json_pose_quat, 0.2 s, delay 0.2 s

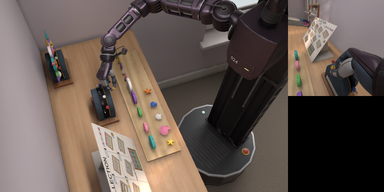R 516 -334 178, -2 48 -88, 95 28 13, 3, tips 13 28 104, 13 51 106, 6 37 57, -8 34 50, -18 34 46. Base. Camera 863 303 1215, -34 -42 -84, -77 64 0
{"arm": {"position": [0.516, -0.334, 0.178], "rotation": [0.155, -0.566, -0.786, -0.195], "gripper": 0.003, "thumb": [0.013, 0.028, 0.104], "index": [0.013, 0.051, 0.106], "middle": [0.006, 0.037, 0.057], "ring": [-0.008, 0.034, 0.050], "little": [-0.018, 0.034, 0.046]}, "base": [0.000, 0.000, 0.000]}

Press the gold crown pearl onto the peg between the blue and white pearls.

{"arm": {"position": [0.539, -0.379, 0.185], "rotation": [0.163, -0.665, -0.690, -0.234], "gripper": 0.000, "thumb": [0.014, 0.033, 0.103], "index": [0.013, 0.045, 0.104], "ring": [-0.008, 0.035, 0.050], "little": [-0.017, 0.034, 0.046]}}
